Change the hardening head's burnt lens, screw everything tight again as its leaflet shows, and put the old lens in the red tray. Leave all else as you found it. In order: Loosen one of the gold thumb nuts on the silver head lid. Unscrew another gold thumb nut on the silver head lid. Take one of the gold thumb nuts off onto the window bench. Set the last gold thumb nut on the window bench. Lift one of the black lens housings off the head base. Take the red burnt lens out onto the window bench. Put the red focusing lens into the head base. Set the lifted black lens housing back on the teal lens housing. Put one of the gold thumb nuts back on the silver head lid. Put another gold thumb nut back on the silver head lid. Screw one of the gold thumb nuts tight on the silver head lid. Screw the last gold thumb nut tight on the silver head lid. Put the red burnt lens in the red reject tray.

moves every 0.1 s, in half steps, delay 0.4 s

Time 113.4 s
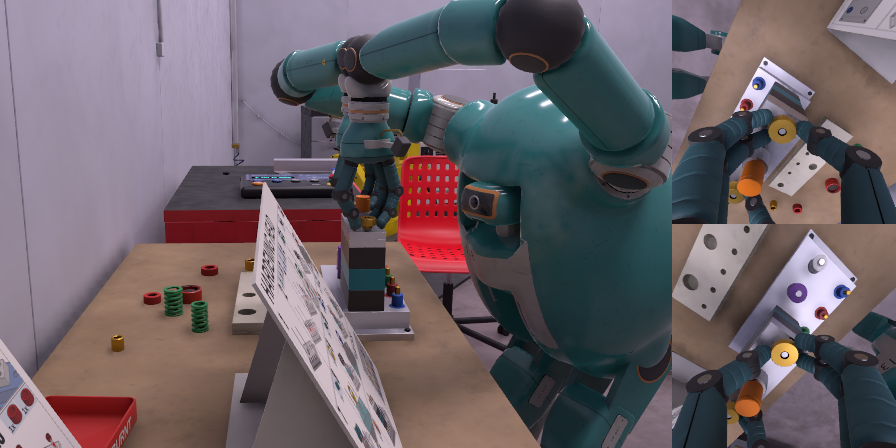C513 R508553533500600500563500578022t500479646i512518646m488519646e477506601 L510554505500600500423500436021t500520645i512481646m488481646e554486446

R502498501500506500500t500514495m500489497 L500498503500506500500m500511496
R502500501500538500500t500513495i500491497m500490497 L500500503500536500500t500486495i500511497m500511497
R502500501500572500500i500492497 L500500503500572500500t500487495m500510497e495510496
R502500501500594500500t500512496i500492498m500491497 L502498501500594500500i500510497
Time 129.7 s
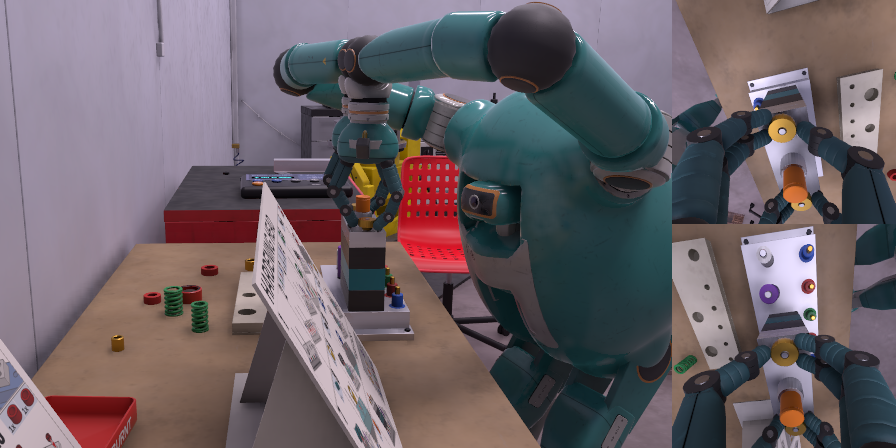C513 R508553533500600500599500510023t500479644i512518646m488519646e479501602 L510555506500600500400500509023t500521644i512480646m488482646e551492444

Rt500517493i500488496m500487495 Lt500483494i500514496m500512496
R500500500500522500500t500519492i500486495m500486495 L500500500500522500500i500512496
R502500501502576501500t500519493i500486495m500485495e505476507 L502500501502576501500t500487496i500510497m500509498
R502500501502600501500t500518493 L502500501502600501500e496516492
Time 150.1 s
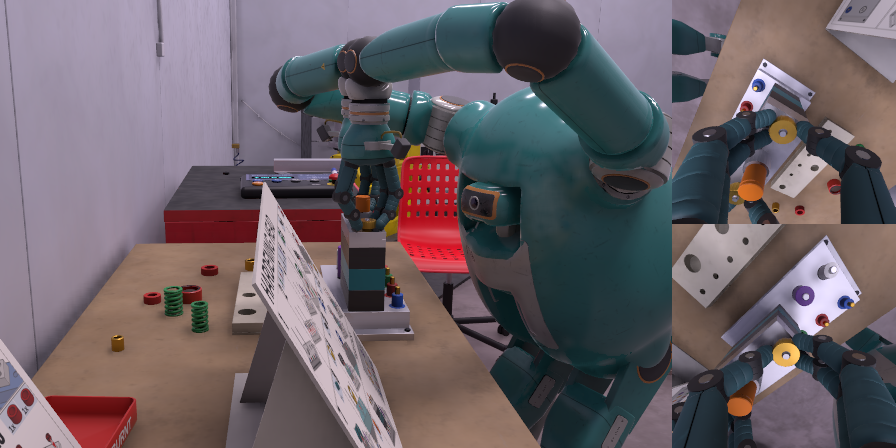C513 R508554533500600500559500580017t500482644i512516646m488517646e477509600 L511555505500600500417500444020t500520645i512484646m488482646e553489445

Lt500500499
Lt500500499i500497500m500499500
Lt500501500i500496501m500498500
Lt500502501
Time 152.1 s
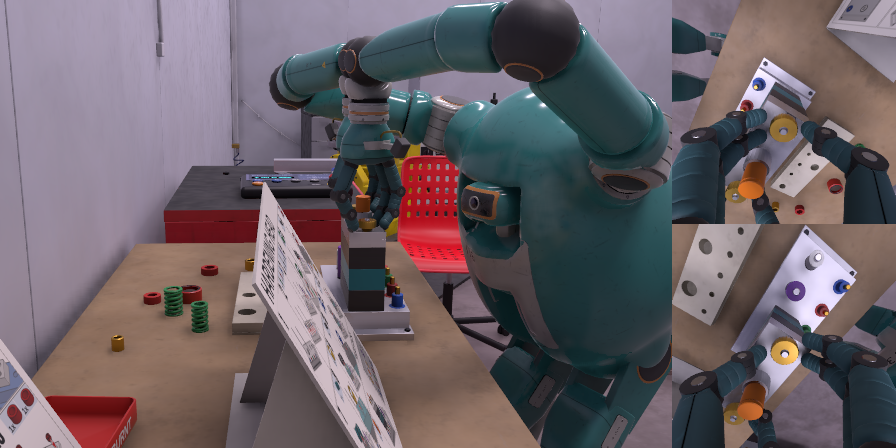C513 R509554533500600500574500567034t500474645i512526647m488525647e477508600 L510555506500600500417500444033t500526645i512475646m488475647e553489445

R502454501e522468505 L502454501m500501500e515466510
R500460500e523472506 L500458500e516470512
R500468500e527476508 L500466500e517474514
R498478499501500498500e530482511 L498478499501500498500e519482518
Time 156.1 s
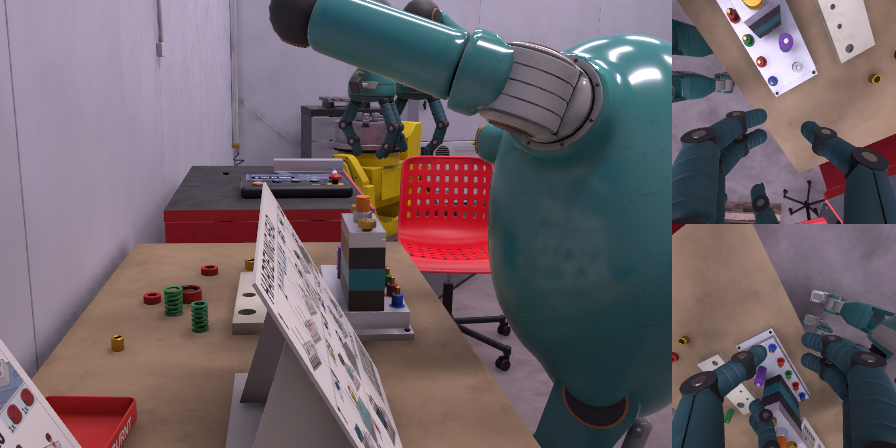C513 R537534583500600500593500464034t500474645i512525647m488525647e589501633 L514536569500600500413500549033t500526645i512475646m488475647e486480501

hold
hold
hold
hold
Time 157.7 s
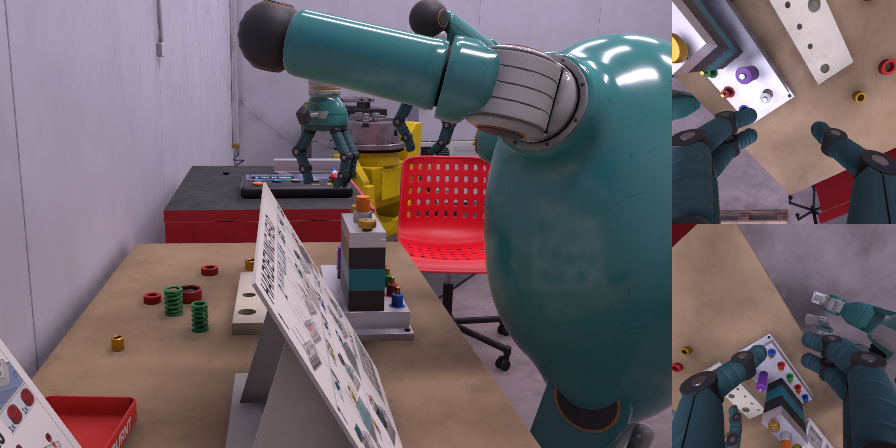C513 R540534585500600500591500459034t500474645i512525647m488525647e594501631 L490550563500600499416500555053t500536645i512466646m488465647e477488491

L417546470
L414546470500500500500
L414546470
L416546471
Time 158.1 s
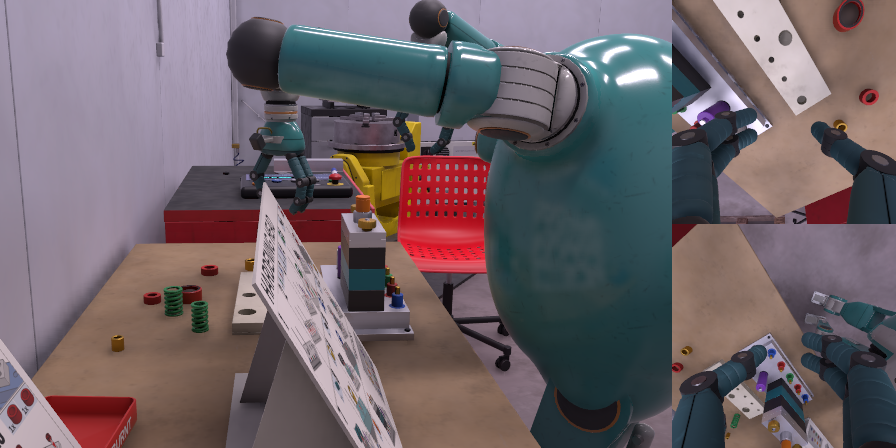C513 R540534585500600500591500459034t500474645i512525647m488525647e594501631 L472560556500600500417500556053t500536645i512466646m488465647e474494483

L416546471e498520499
L420546472502502501500
L432546476
L450544483
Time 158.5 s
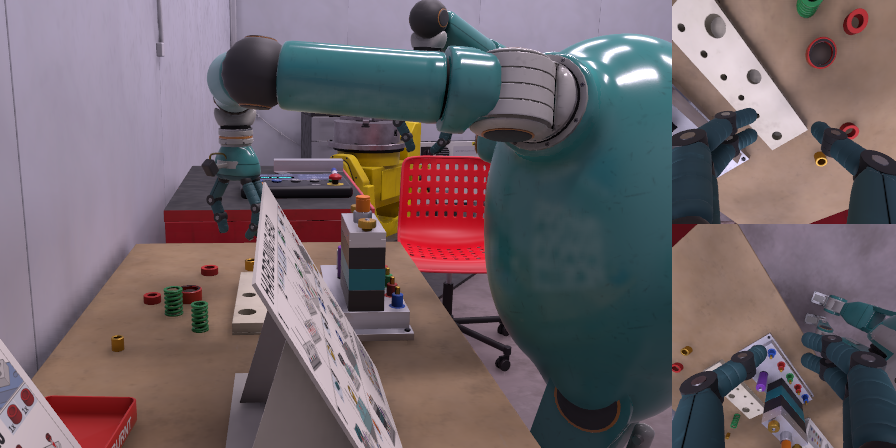C513 R540534585500600500591500459034t500474645i512525647m488525647e594501631 L453570549500600499417501556053t500536645i512466646m488465647e473500478

L470540489500500500500
L488532496
L497518500
hold
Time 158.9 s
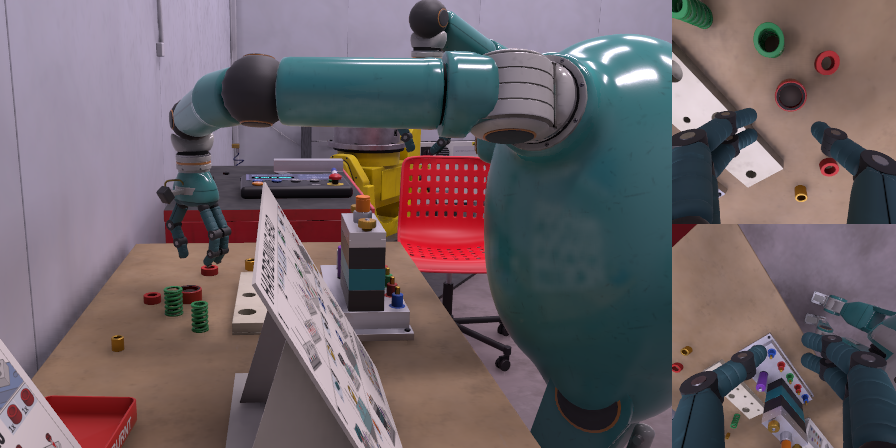C513 R540534585500600500591500459034t500474645i512525647m488525647e594501631 L436580543500600500418500557053t500536645i512466646m488465647e473506479

hold
hold
hold
hold
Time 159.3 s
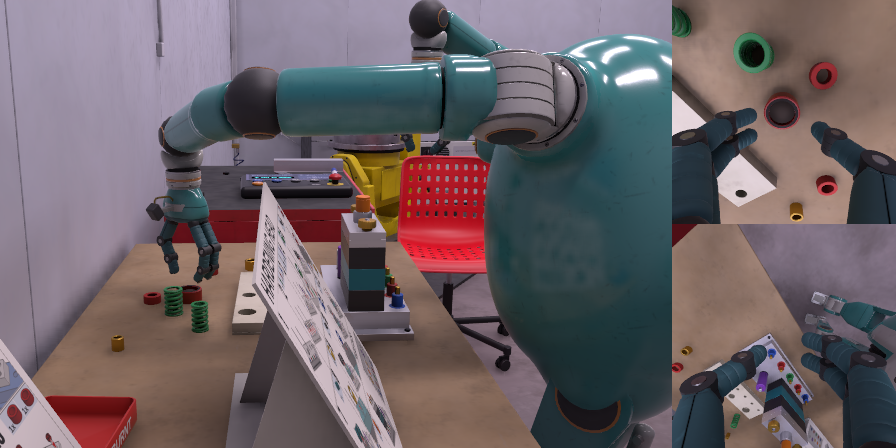C513 R540534585500600500591500459034t500474645i512525647m488525647e594501631 L434586542500600500418501557053t500536645i512466646m488465647e473510482

hold
L499502502
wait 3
L501510496
L501522493
L498528493
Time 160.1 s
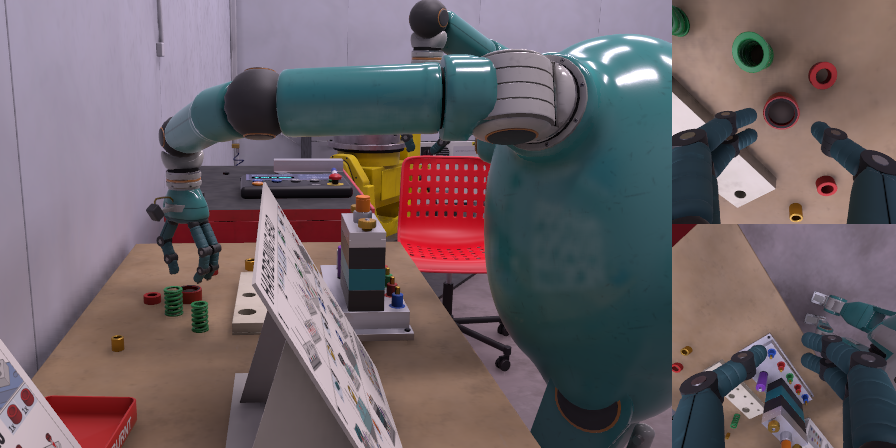C513 R540534585500600500591500459034t500474645i512525647m488525647e594501631 L433586542500600500418500557053t500536645i512466646m488465647e473510482

L498528496502500501500
L500528497
L501524498t500496500i500504500m500504500
L499512502t500490500i500505500m500505500
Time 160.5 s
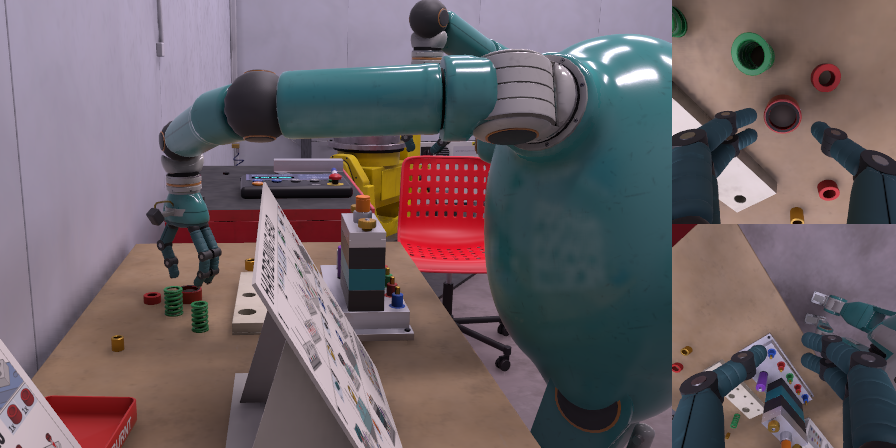C513 R540534585500600500591500459034t500474645i512525647m488525647e594501631 L434589541500600500418501557053t500536645i512466646m488465647e473511481

L499504502t500495500m500505500
Lt500496500i500505500m500505500
Lt500497500i500505500m500505500
Lm500505500
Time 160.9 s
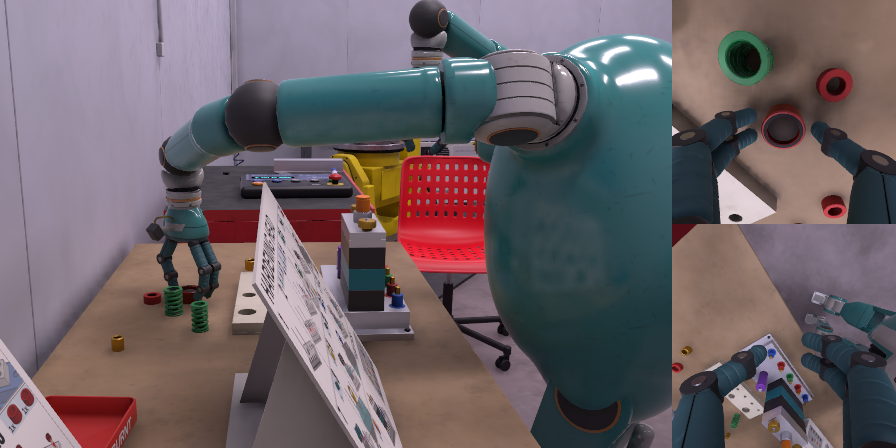C513 R540534585500600500591500459034t500474645i512525647m488525647e594501631 L433595540500600500418500557052t500535645i512466646m488466647e473514481

L501498498t500496499m500503499
L500484500t500491498i500505499m500507498
L498466499t500487496i500508498m500510497
L499444489
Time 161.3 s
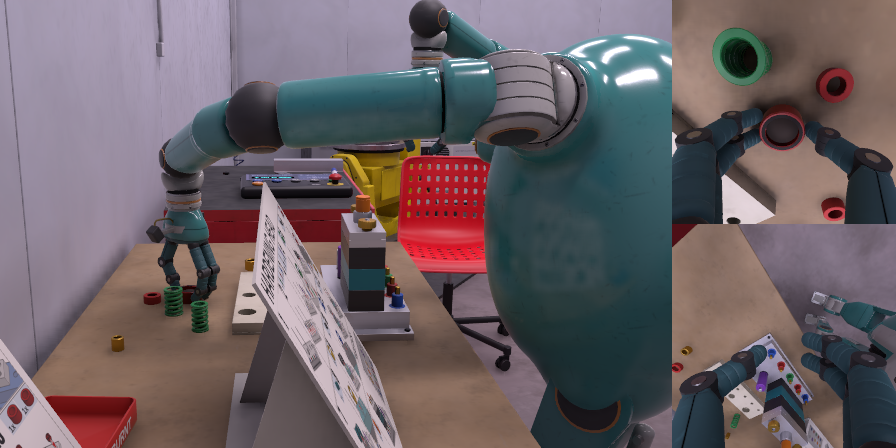C513 R540534585500600500591500459034t500474645i512525647m488525647e594501631 L433595541500600500418500557040t500529645i512472646m488471647e474515482

L498432470t500487496i500510497m500512497
L495446442500504500500
L494468418500510500500i500509498
L493488403498510499500
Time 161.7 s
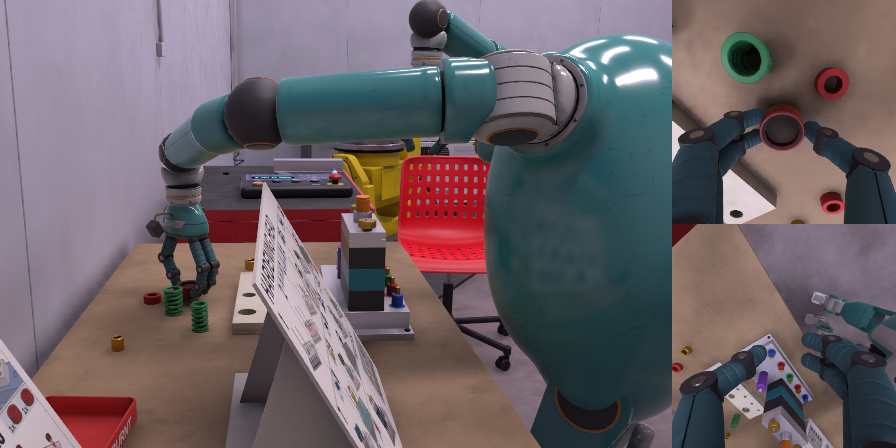C513 R540534585500600500591500459034t500474645i512525647m488525647e594501631 L433592541500600500418500557037t500527645i512473646m488472647e473513481

L491496396500508500500
L491500393501508498500
L492500391500510497500
L491500393498510499500
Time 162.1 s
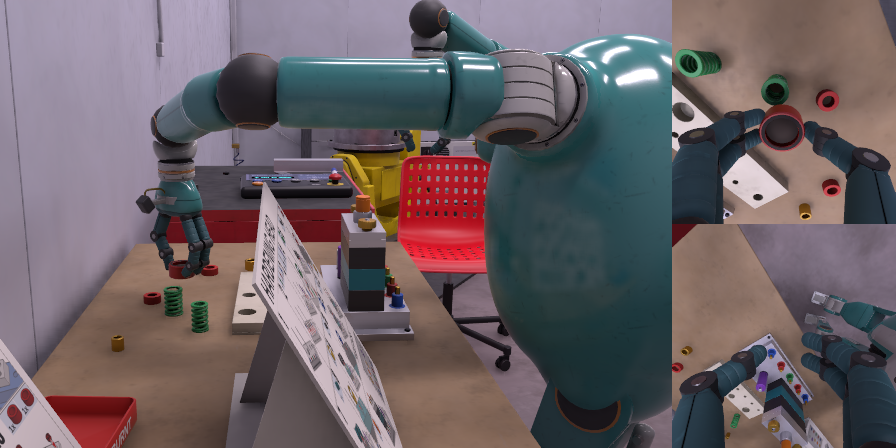C513 R540534585500600500591500459034t500474645i512525647m488525647e594501631 L433580529499600500420499559036t500527645i512474646m488473647e473505468

L491500393500508500500
L492500394500508500500
L492500391500510500500
L491500393500510500500
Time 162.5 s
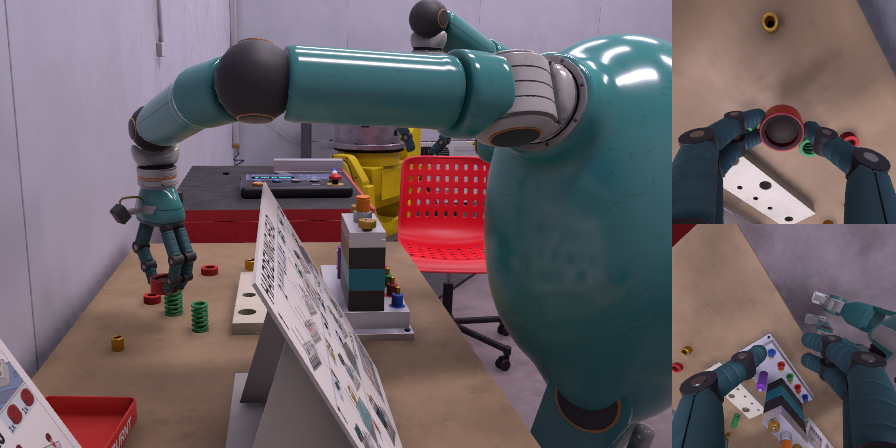C513 R540534585500600500591500459034t500474645i512525647m488525647e594501631 L431580505500600500424500565036t500526645i512474646m488473647e476502449

L492500394500508500500
L491500393500508500500
L491500393500508500500
L492500394499510502500
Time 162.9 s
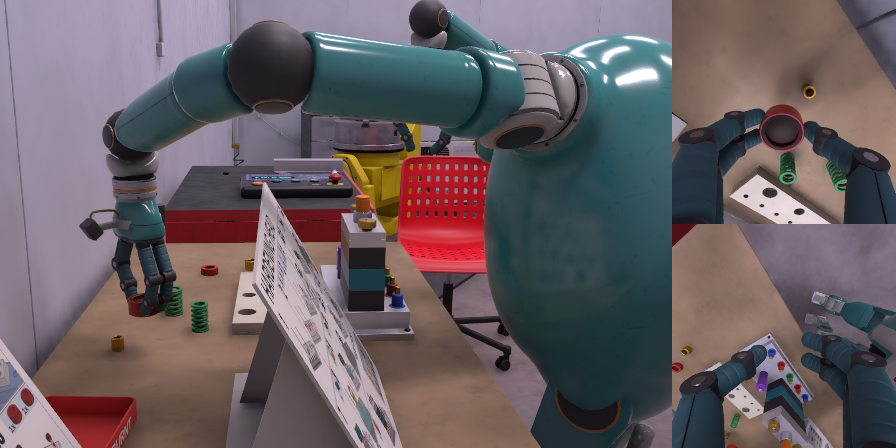C513 R540534585500600500591500459034t500474645i512525647m488525647e594501632 L429580481500600500429500570036t500526645i512474646m488473647e482498435

L492502391499510502500
L492502394500508500500
L492500394500508500500
L490500400500508500500
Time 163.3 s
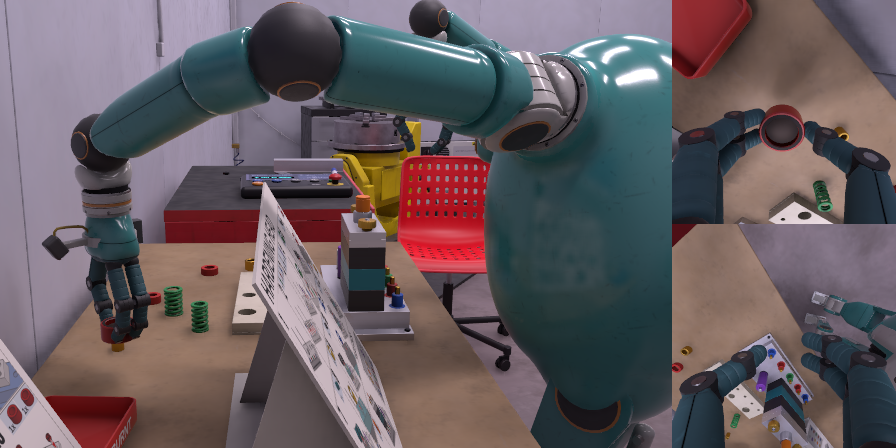C513 R540534585500600500591500459034t500474645i512525647m488525647e594501631 L428580457500600501433500574036t500526645i512474646m488473647e489494425

L492500407500508500500
L495502432499506502500
L496500456499504502500
L499500479
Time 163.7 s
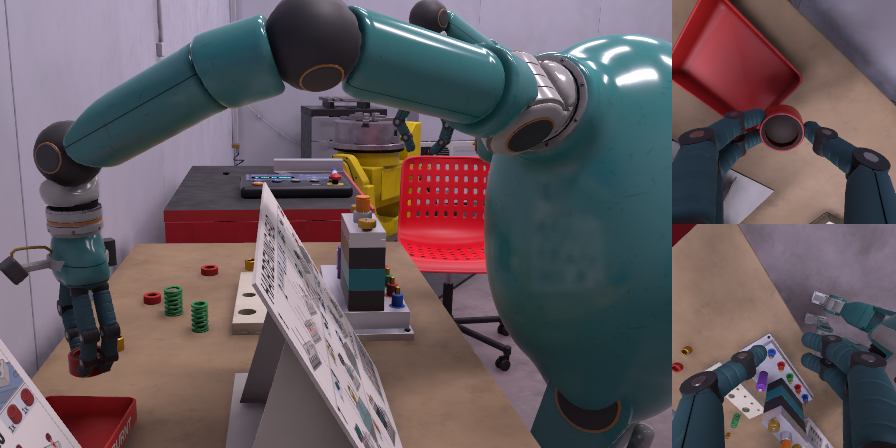C513 R540534585500600500591500459034t500474645i512525647m488525647e594501631 L426580434500600500439500579036t500526645i512474646m488473647e493492421

L499500494
hold
hold
L506512502498502499500
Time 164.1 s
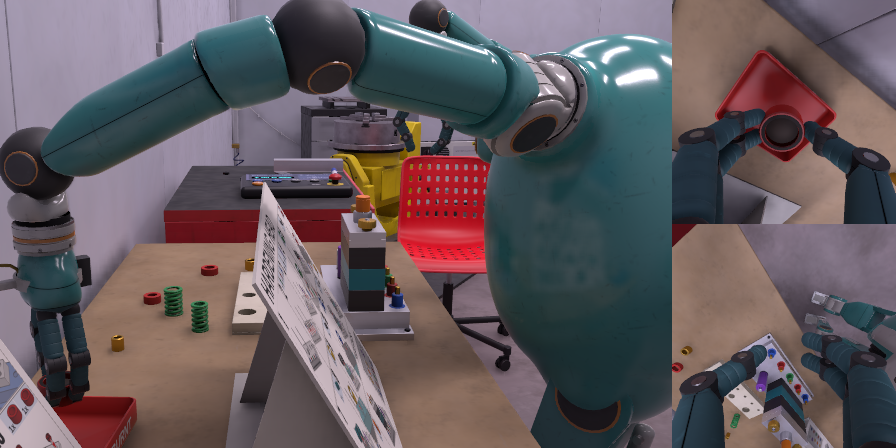C513 R540534585500600500591500459034t500474645i512525647m488525647e594501631 L425580418500600500442500582036t500526645i512474646m488473647e494492420

L510526503
L510538503500502500500
L510544503500502500500
L509546502
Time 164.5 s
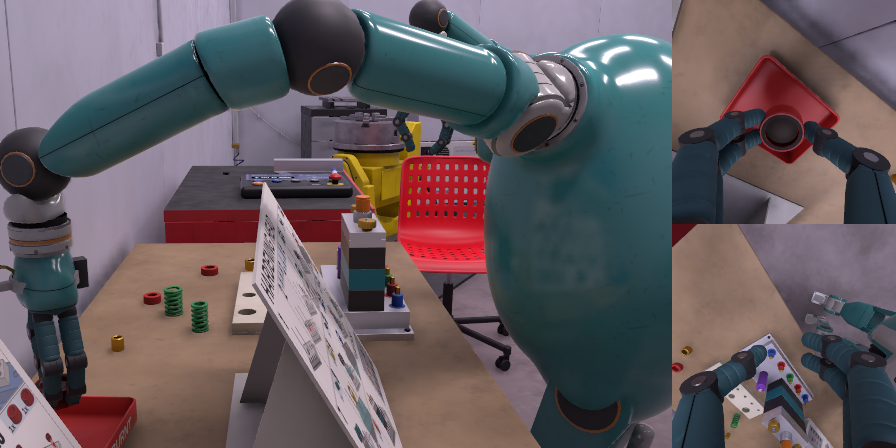C513 R540534585500600500591500459034t500474645i512525647m488525647e594501631 L425580417500600500443500582036t500526645i512474646m488473647e493493420

Re500502500 L502540501e488516511
L500530500
L499516502
L501510498
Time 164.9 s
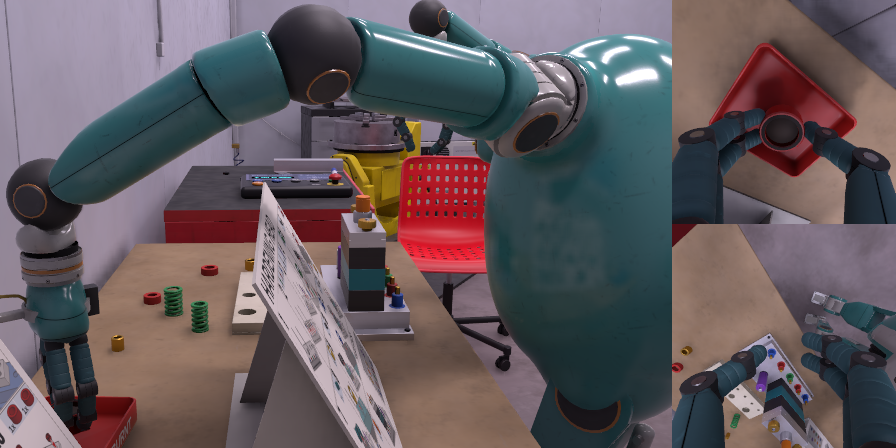C513 R540534585500600500591500459034t500474645i512525647m488525647e594501631 L427589418500600499444501583036t500526645i512474646m488473647e493495420

Lt500490498i500507499m500508499
L501508498501502498500t500497500i500502500m500503500
Lt500501500i500499500m500499500
Lt500502500i500498500m500498500
